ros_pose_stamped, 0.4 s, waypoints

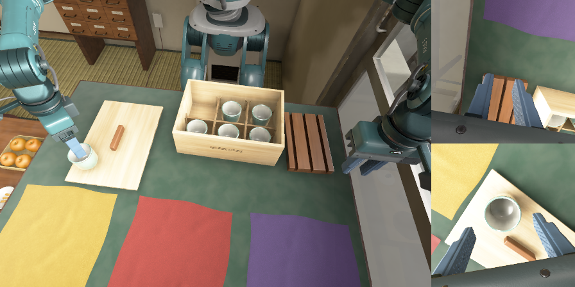R 576 -316 859, 9 -4 -100, -65 -76 -3, 76. L 592 324 923, 0 0 -100, 0 -100 0, 26. Base. Camera 828 56 1342, -52 -5 -85, -12 99 2
right_pose: {position: {x: 0.5759, y: -0.3160, z: 0.8588}, orientation: {x: 0.936, y: -0.348, z: 0.048, w: 0.002}}
right_gripper: {position: 0.0764}
left_pose: {position: {x: 0.5922, y: 0.3238, z: 0.9226}, orientation: {x: 1.000, y: -0.002, z: 0.002, w: 0.000}}
left_gripper: {position: 0.0260}
base: {forward: 0.0000, left: 0.0000, turn_left: 0.000}

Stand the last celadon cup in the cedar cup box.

right_pose: {position: {x: 0.5797, y: -0.3141, z: 0.8452}, orientation: {x: 0.919, y: -0.394, z: 0.000, w: 0.001}}
left_pose: {position: {x: 0.5921, y: 0.3238, z: 0.9228}, orientation: {x: 1.000, y: -0.002, z: 0.002, w: 0.001}}
base: {forward: 0.0002, left: 0.0001, turn_left: 0.000}
